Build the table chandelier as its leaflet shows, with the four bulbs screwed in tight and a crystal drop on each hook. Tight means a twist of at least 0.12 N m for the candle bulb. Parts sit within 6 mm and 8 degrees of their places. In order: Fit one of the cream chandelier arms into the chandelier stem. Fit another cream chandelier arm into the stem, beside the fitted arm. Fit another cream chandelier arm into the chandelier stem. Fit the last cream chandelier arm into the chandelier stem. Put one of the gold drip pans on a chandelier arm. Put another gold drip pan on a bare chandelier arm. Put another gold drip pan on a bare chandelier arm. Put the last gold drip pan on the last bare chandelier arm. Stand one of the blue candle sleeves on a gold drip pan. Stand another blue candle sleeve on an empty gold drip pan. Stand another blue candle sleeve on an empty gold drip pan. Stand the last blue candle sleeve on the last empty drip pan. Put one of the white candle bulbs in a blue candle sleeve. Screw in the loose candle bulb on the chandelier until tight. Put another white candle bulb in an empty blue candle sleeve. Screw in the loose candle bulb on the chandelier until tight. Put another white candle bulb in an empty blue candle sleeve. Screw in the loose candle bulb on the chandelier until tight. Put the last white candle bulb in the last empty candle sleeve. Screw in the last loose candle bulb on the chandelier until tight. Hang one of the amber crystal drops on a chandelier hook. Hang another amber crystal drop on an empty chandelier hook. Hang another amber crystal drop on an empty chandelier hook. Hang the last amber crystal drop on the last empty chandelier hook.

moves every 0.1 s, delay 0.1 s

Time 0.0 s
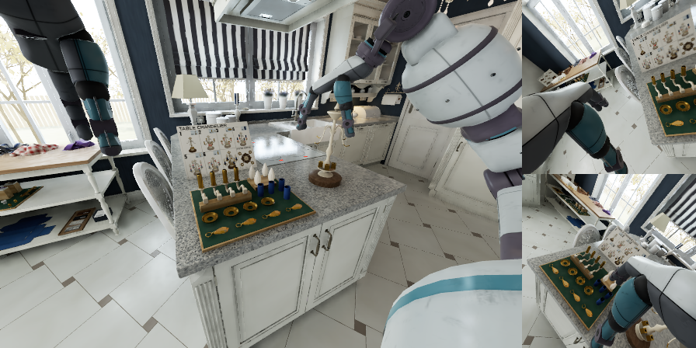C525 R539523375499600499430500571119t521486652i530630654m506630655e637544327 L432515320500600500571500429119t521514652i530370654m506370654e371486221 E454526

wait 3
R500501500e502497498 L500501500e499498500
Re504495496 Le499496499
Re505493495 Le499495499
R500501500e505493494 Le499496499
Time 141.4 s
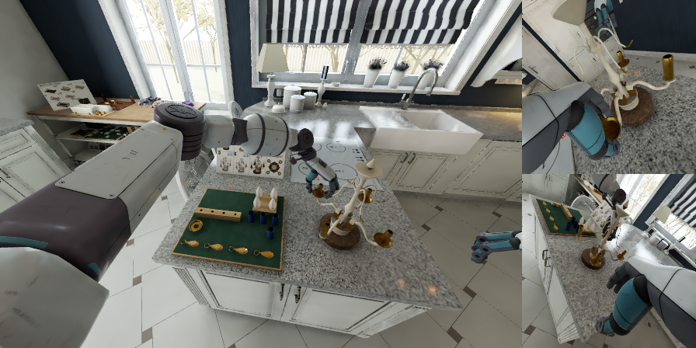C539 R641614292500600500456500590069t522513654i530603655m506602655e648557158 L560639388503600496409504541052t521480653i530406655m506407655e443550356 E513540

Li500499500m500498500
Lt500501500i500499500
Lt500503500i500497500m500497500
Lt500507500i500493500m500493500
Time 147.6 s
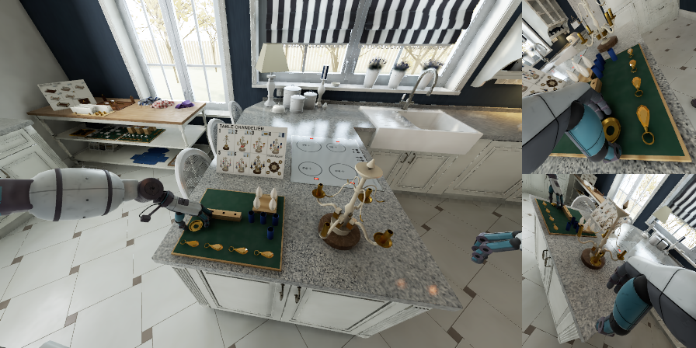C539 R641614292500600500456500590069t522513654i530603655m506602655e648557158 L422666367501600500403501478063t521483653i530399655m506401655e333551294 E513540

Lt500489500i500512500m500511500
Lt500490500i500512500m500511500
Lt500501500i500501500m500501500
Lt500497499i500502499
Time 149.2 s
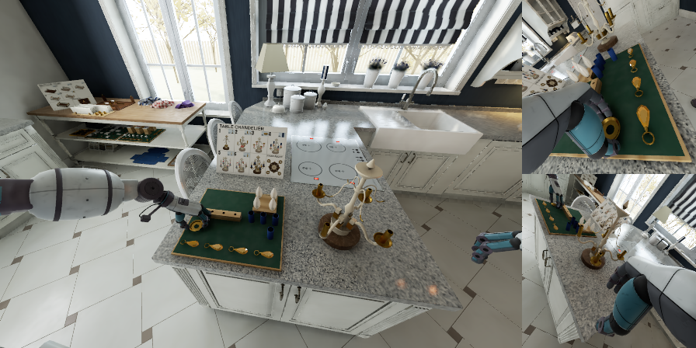C539 R641614292500600500456500590069t522513654i530603655m506602655e648557158 L422666367500600500403500478051t521478653i530407655m506408654e333551295 E513540

L499495500
L500489500
L500483500
L500484499
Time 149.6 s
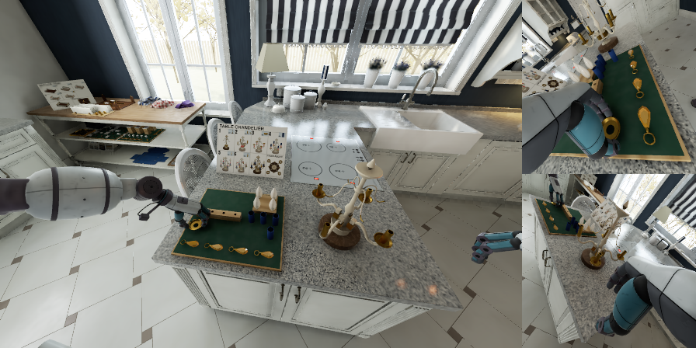C539 R641613292500600500456500590069t522513654i530603655m506602655e648557157 L422662367500600500403500478051t521478653i530407655m506408654e332550292 E513540

L500491500
hold
hold
L510495499
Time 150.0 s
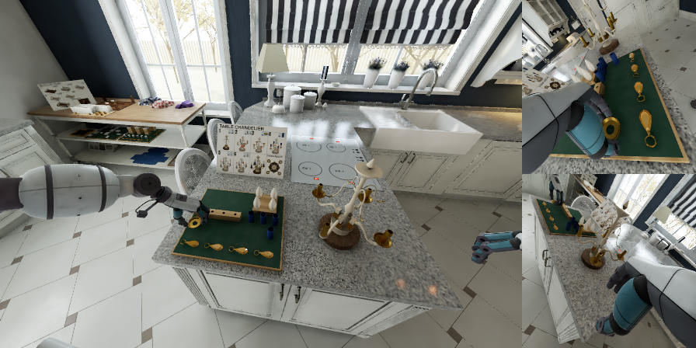C539 R641614292500600500456500590069t522513654i530603655m506602655e648557157 L422660367500600500403500478051t521478653i530407655m506408654e332549292 E513540

L521489496e504494508
L535483492e505495510
L544482490e507499513
L555480488500497501500
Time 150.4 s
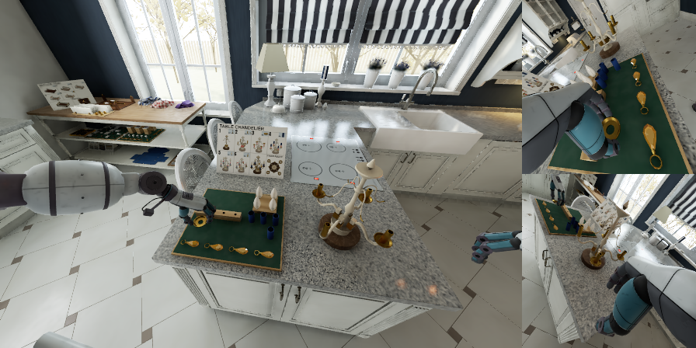C539 R641614292500600500456500590069t522513654i530603655m506602655e648557158 L435654364500600500403500478051t521478653i530407655m506408654e334548295 E513540

L561478488500494500500t501493499
L563476487500491500500
L561478486500489500500e515507524
L560478487500486499500e516519522
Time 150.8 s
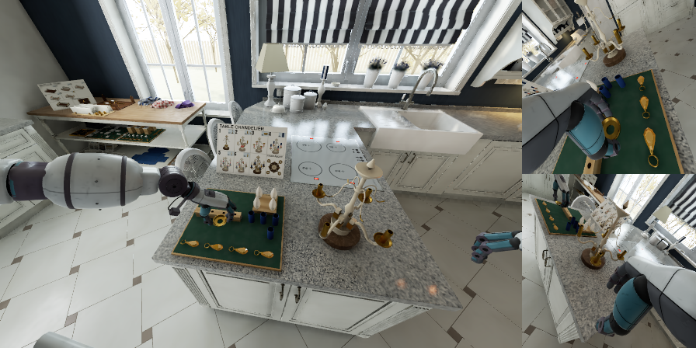C539 R641614292500600500456500590069t522513654i530603655m506602655e648557157 L462644358499600500406499465051t522479653i530407655m506408654e340548305 E513540

L558479487500484499500e520521526
L560478488501482499500
L562479489501481500500
L565479491501480500500
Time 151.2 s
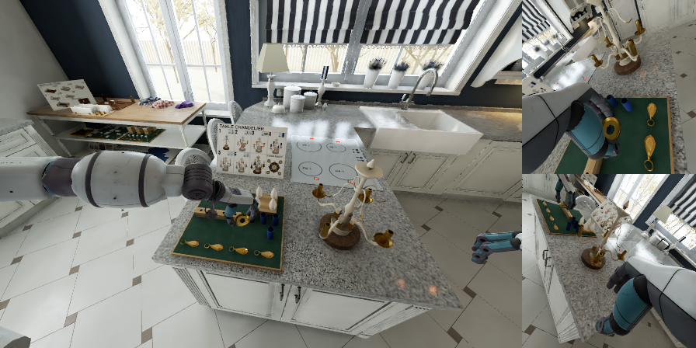C539 R641613292500600500456500590069t522513654i530603655m506602655e648557157 L483636353499600499416499445051t522479653i530407655m506408654e352555318 E513540

L567480492501480500500e557512551
L568481491500480499500e567511553
L568479491501480499500e575509551
L567482490500480500500e582509548
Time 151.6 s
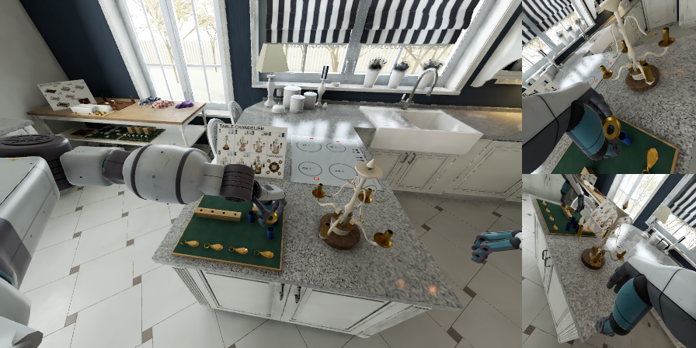C539 R641614292500600500456500590069t522513654i530603655m506602655e648557157 L510628349500600499435500424051t522479653i530407655m506408654e377559338 E513540

L568480491501482501500e588505542
L565482492501485501500e586502534
L559485492501488501500e578501525
L547489494500491501500e563500517
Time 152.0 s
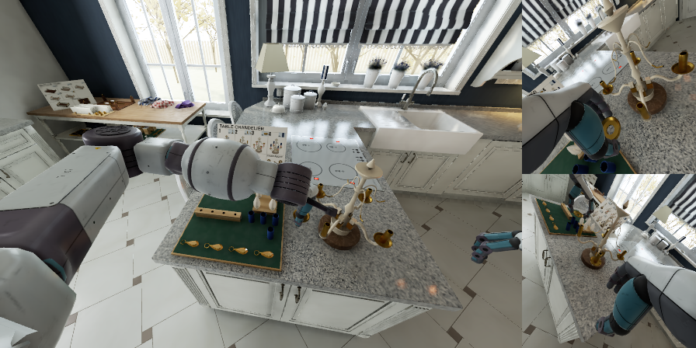C539 R641614292500600500456500590069t522513654i530603655m506602655e648557158 L536621345500600500453500412051t522479653i530407655m506408654e410561352 E513540

L536493494500494500500e548500510
L521496497500496500500
L509498499
L501500500
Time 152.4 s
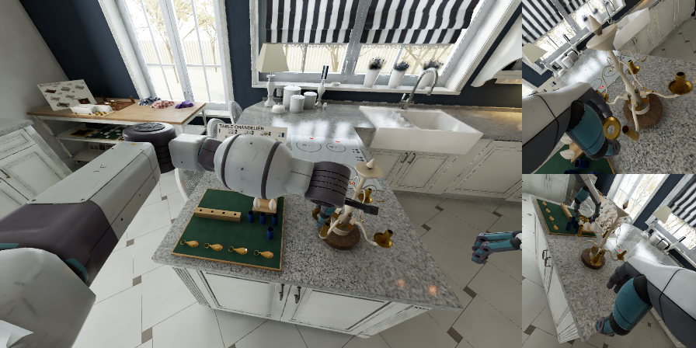C539 R641614292500600500456500590069t522513654i530603655m506602655e648557157 L546619343500600500459500409051t522479653i530407655m506408654e424561354 E513540

hold
hold
hold
L505502496501500500500
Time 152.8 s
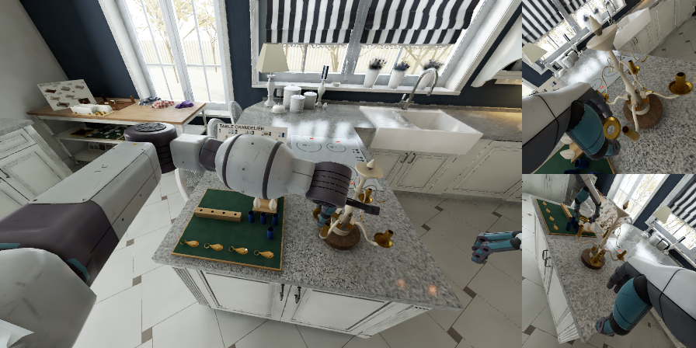C539 R641614292500600500456500590069t522513654i530603655m506602655e648557157 L546619343500600500459500409051t522479653i530407655m506408654e424561354 E513540

L509505492
L512506490501500499500
L511506491502500499500
L509506493
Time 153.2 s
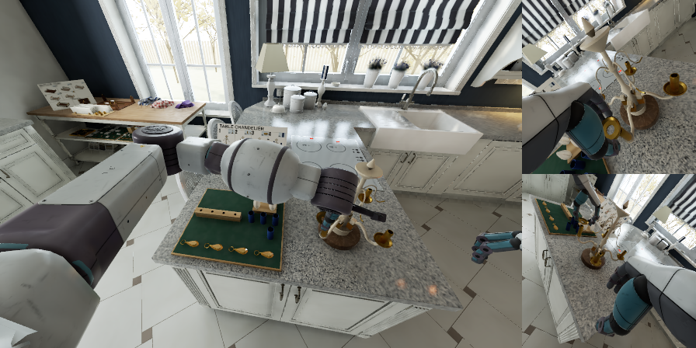C539 R641614292500600500456500590069t522513654i530603655m506602655e648557157 L550621340501600501459502409051t522479653i530407655m506408654e429563354 E513540

L505507495
L503507498
L501507499
L500507500e500501499
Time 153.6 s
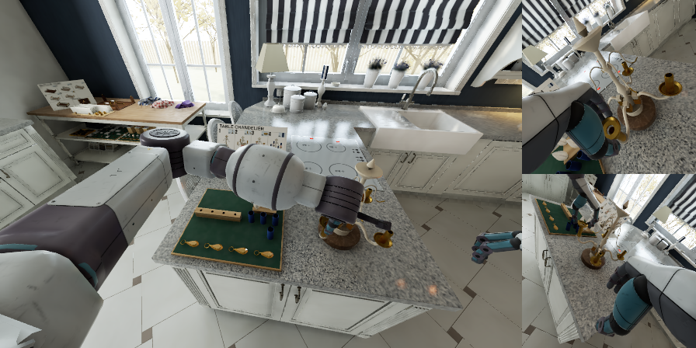C539 R641614292500600500456500590069t522513654i530603655m506602655e648557157 L552624338501600502459502409051t522479653i530407655m506408654e432565354 E513540

L500507500e499500500
L500504500
hold
hold
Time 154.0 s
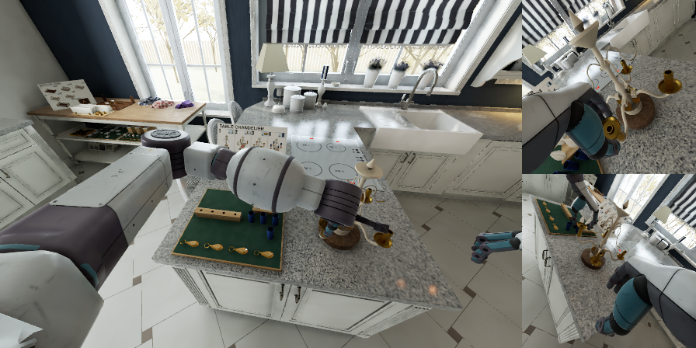C539 R641614292500600500456500590069t522513654i530603655m506602655e648557157 L552626338501600502459502409051t522479653i530407655m506408654e432565354 E513540

hold
hold
L500511500
L500521500
L500527500
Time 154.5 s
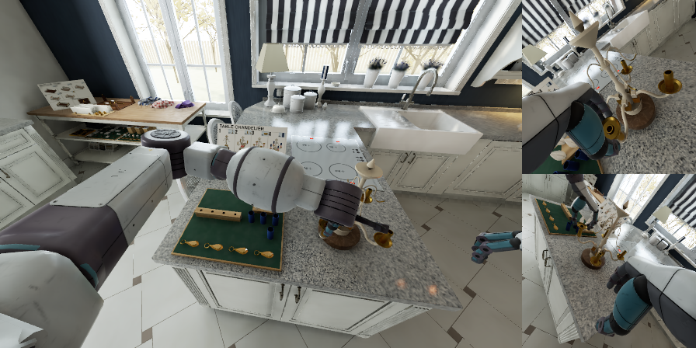C539 R641614292500600500456500590069t522513654i530603655m506602655e648557158 L552630338501600502459502409051t522479653i530407655m506408654e432568354 E513540

L501525501e500512497
L501521501e500509498
L500516500
L500509499
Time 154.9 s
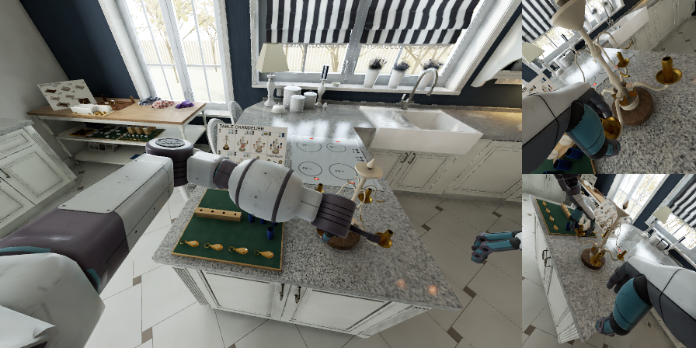C539 R641614292500600500456500590069t522513654i530603655m506602655e648557158 L552639339501600502459502409051t522479653i530407655m506408654e432572353 E513540

L500503500
hold
hold
hold
Lt500496500i500502500m500501500
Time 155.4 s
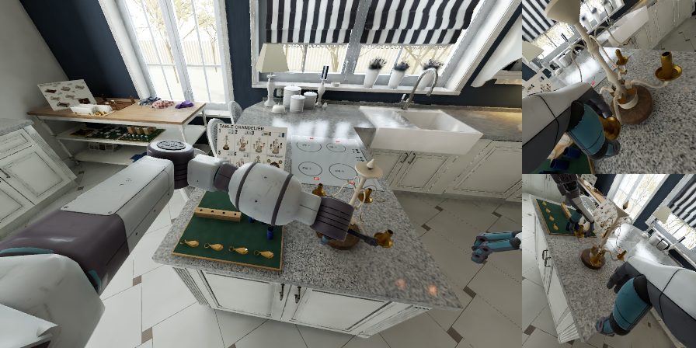C539 R641614292500600500456500590069t522513654i530603655m506602655e648557158 L552639339501600502459502409051t522479653i530407655m506408654e432573353 E513540

Lt499500500i500501500m500501500
Lt500501500i500499500m500499500
hold
Lt500501500i500498500m500498500
hold
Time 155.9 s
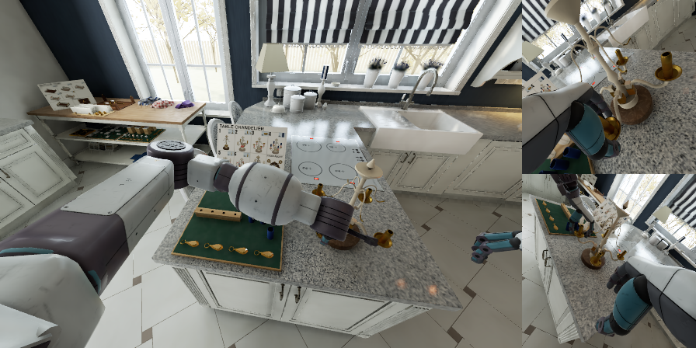C539 R641614292500600500456500590069t522513654i530603655m506602655e648557158 L552639339501600502459502409054t521480653i530405655m506407655e432573353 E513540

Lt500505500i500495500m500495500
Lt500507500i500493500m500491500
Lt500505500
hold
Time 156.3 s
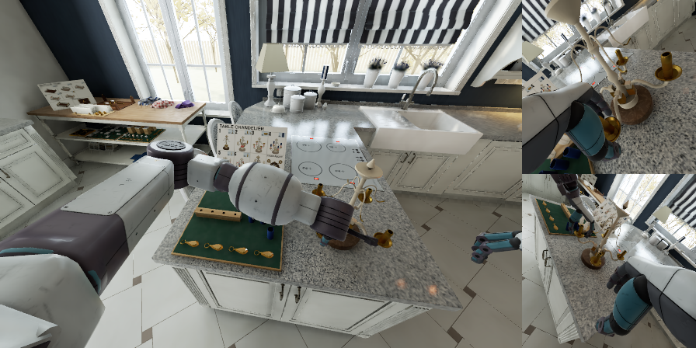C539 R641614292500600500456500590069t522513654i530603655m506602655e648557158 L552639339501600502459502409067t521486653i530399655m506398655e432573353 E513540

hold
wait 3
L500492500t500494500i500504500m500504500
L498485501t500491500i500507500m500507500
L492486505t500488500i500510500m500510500
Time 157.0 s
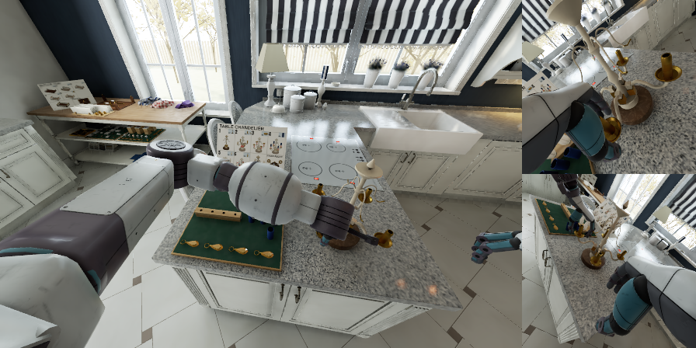C539 R641614292500600500456500590069t522513654i530603655m506602655e648557157 L552635339501600502459503409057t521480653i530403655m506402655e431572353 E513540

L483495509t500490500i500510500m500511500e481492500
L473501515t500497500i500505500m500505500e469493498
L465503521t500498500i500504500m500504500e458493495
L456505525e448494491
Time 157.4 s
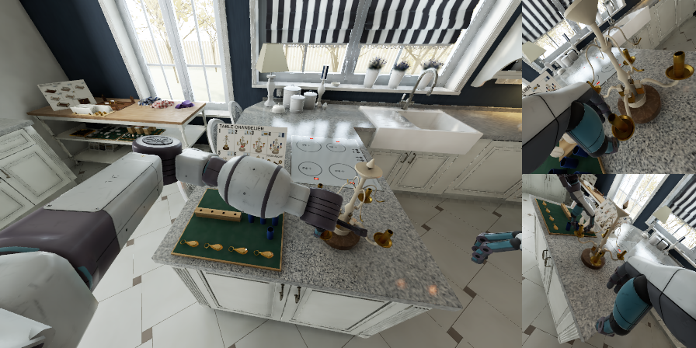C539 R641614292500600500456500590069t522513654i530603655m506602655e647557157 L542635345501600502459502409044t521474653i530410655m506410655e420569352 E513540

L450506528t501491499i499507499m500504499e442493487
L448509530t500499500i499500500m500501500e441494483
L449511530500502500500i500499500e443494480
L449515530500504501500e444494478
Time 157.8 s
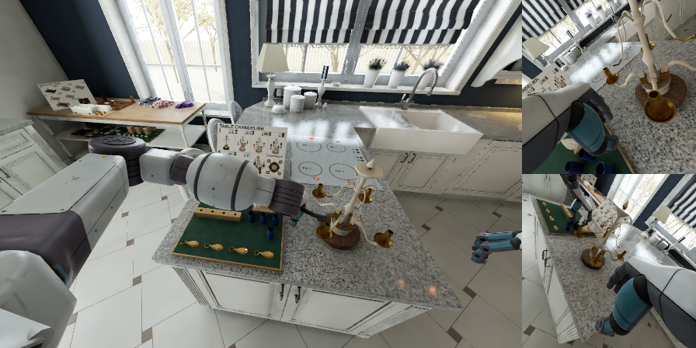C539 R641614292500600500456499590069t522513654i530603655m506602655e648557158 L523639357501600502458503409038t522471653i529413654m506412654e397566347 E513540

L449516530500507501500e446493476
L454513528499508500500e453491477
L461512524498507500500e462491479
L470512518498505500500
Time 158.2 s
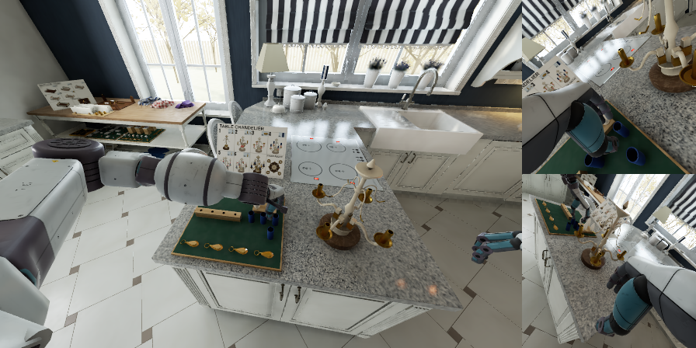C539 R641613292500600500456500590069t522513654i530603655m506602655e648557157 L504645368500600501449501414040t521472653i530412655m506412655e378563338 E513540

L479509513
L489507506499501500500
hold
hold
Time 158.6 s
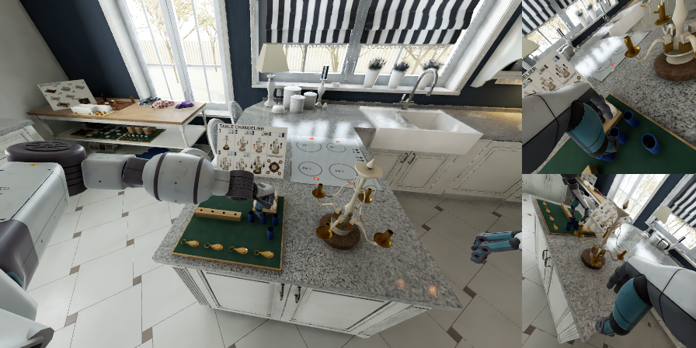C539 R641614292500600500456500590069t522513654i530603655m506602655e648557158 L499647372500600500447500415040t521472653i530412655m506412655e373563335 E513540

L500500500
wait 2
L500507499
L501515499
L501520499
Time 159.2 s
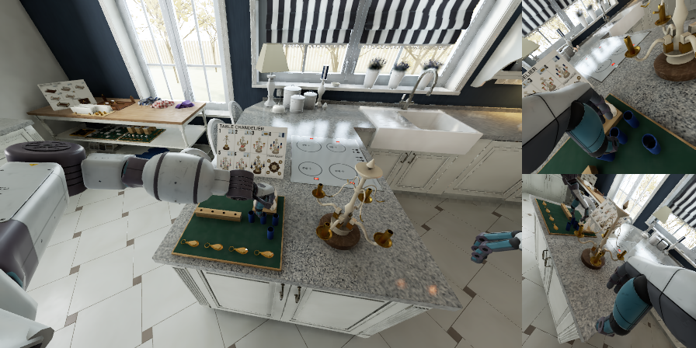C539 R641614292500600500456500590069t522513654i530603655m506602655e648557158 L498649372500600500447500415040t521472653i530412655m506412655e373565335 E513540

L500518500
L500517500e503506501
L500515500
L500509500
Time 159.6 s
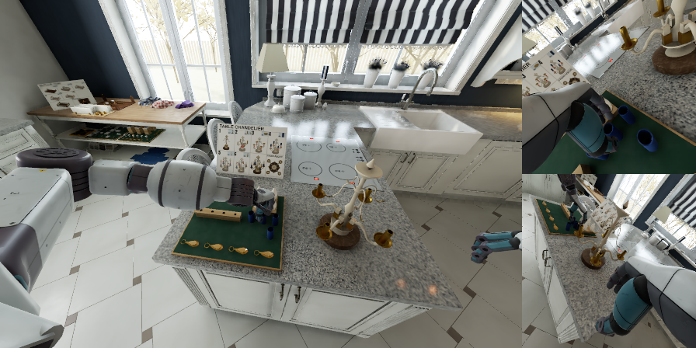C539 R641614292500600500456500590069t522513654i530603655m506602655e648557158 L499656372500600500447500415040t521472653i530412655m506412655e374568335 E513540

L500504500
hold
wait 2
Lt500496500i500503500m500504500
Lt500493500i500507500m500507500
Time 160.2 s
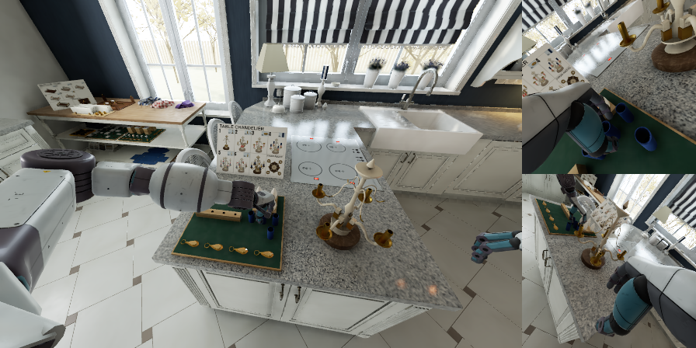C539 R641614292500600500456500590069t522513654i530603655m506602655e648557158 L499658372500600500447500415040t521472653i530412655m506412655e374568335 E513540

Lt500490500i500510500m500510500
Lt500489500i500511500m500511500
Lt500496500i500505500m500506500
Lt500501500i500502500m500501500
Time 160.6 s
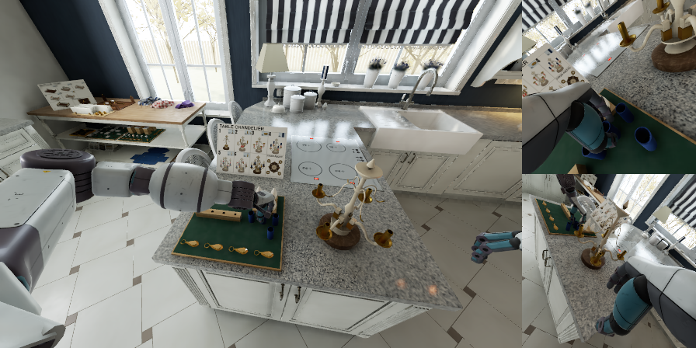C539 R641614292500600500456500590069t522513653i530603655m506602655e648557158 L499658372500600500447500415020t522463654i530423655m506422655e374568335 E513540

Lt500495498i500503499m500502498
Lt501488497i500506498m500504498
Lt501484495i500508497m500505497
Lt501488497i499506498m501505498
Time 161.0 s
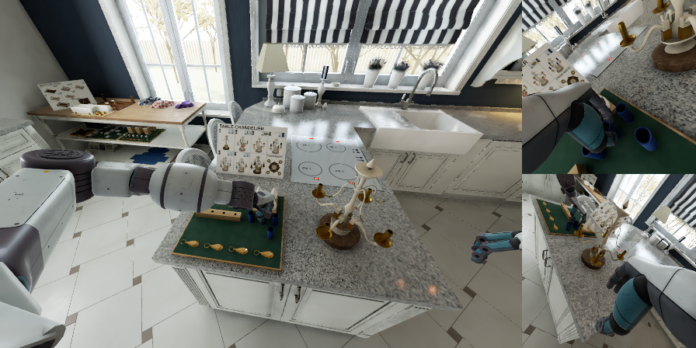C539 R641614292500600500456500590069t522513654i530603655m506602655e648557158 L499658372500600500447500415017t522461653i530425654m505422654e374568335 E513540

L500498500t500490497
L500494500t500491498
L500488500
L500482500
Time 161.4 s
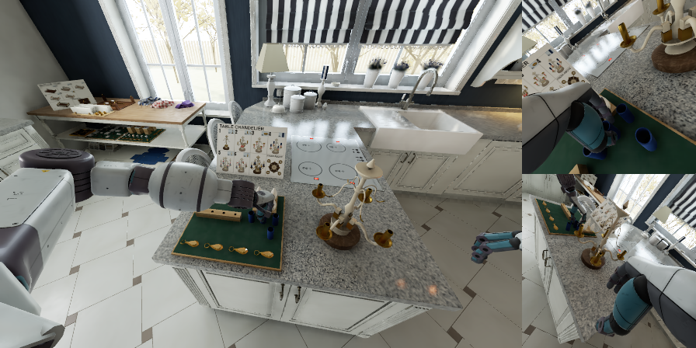C539 R641614292500600500456500590069t522513654i530603655m506602655e648557158 L499656372500600500447500415018t522462653i530424654m506422654e374567335 E513540

L500484500
L500491500
hold
L500500500
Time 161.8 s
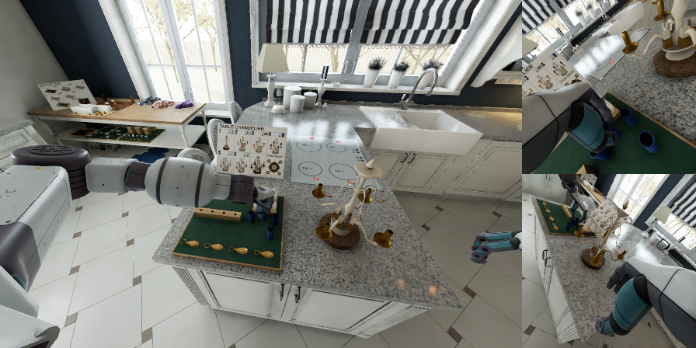C539 R641614292500600500456500590069t522513654i530603655m506602655e648557158 L499652372500600500447500415018t522462653i530424654m506422654e373565335 E513540

hold
L500498500
L500488500
L501477500500501500500e498485502
L504473501500502500500
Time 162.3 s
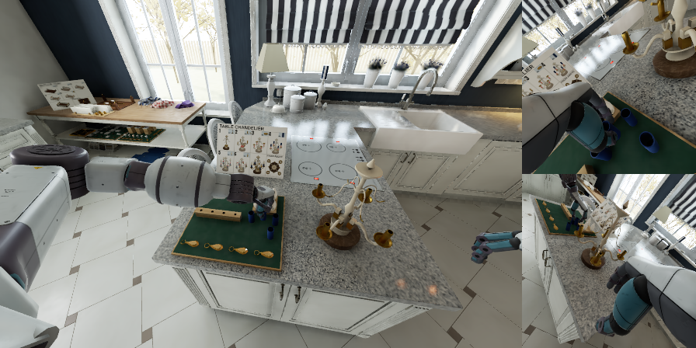C539 R641614292500600500456500590069t522513654i530603655m506602655e648557157 L499649372500600500447500415018t522462653i530424654m506422654e373563335 E513540

L508475503t500489497
L517475506499502501500t499490498
L528472510499503501500
L541469515499505501500t500489497e535482522
